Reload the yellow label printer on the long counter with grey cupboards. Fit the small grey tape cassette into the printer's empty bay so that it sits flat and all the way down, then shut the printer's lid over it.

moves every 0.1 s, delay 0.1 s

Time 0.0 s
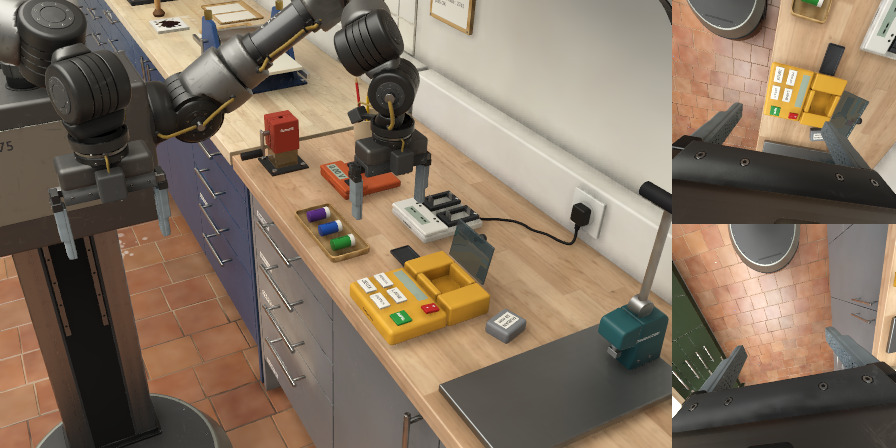C533 R430635445500600500590500544110e361557467 L523662509500600500590500544110e510580569

hold
L505501499500499500500
L514504496500498500494e497494491
L527508492500497500500e499495483
L539511489500496500496e504502477
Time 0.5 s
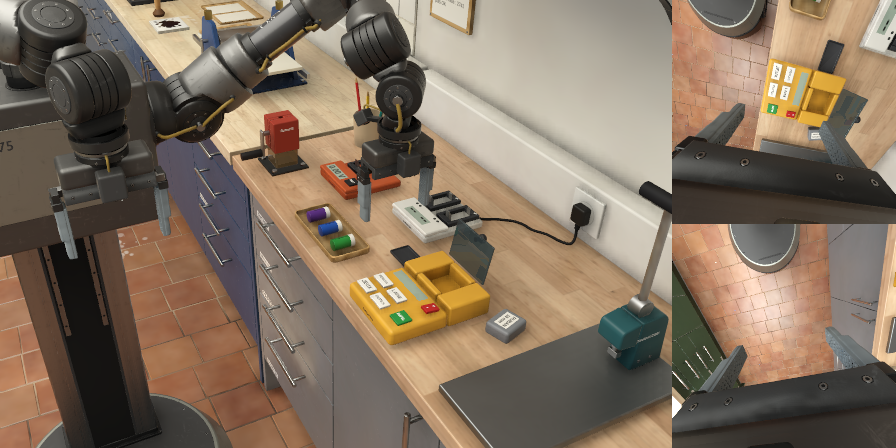C533 R430635446500600500590500544110e361557467 L527663508500600500589500545104e510579567

L548514487500495500500
L553516486500494499495
L552517486500493499500
L551517486500493499496
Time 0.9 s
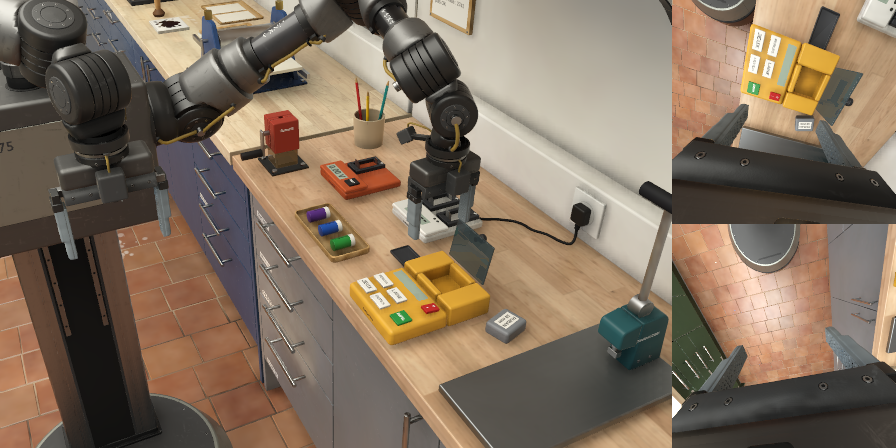C533 R430635445500600500590500544110e361557467 L547669503499600500585500552095e513581555

L548520487499494499500
L543525488499494499496
L537530490500493499500
L531534492500494499496
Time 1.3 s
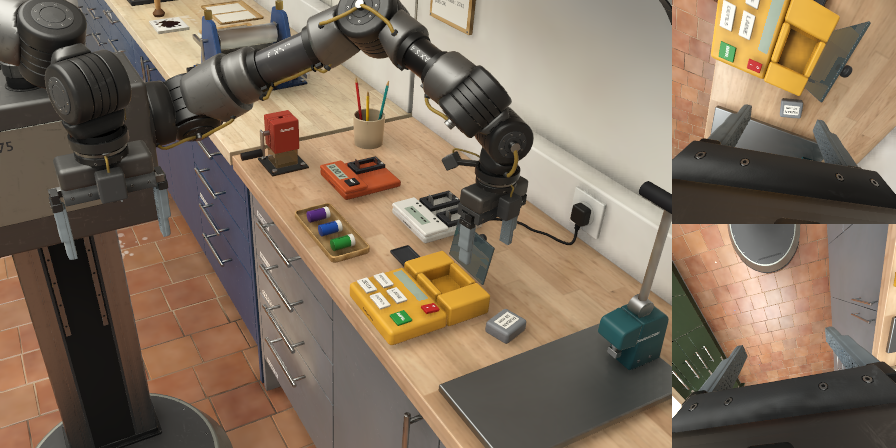C533 R430635445500600500590500544110e361557467 L566678498499600500580500560087e517590539

L522537494500495499500
L514539497499495499500
L507534498499495499500
L503527499499496500500
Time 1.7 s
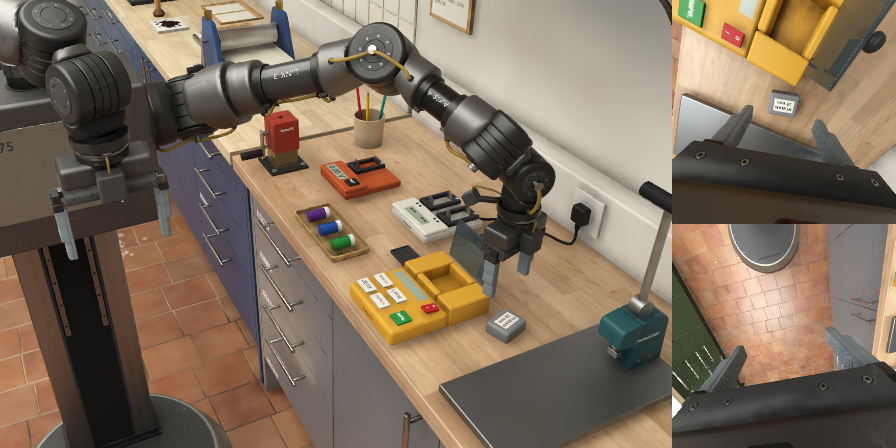C533 R430635445500600500590500544110e361557467 L575694496500600500575500566083e521604530

L501517500
hold
L499501500
hold
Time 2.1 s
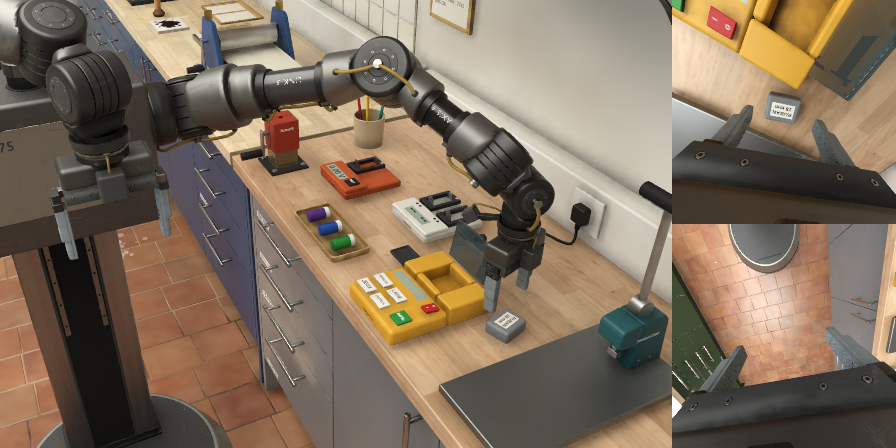C533 R430635445500600500590500544110e361557467 L575700495500600500574500568083e522609529

hold
hold
L500501500
L500507500
L500514500
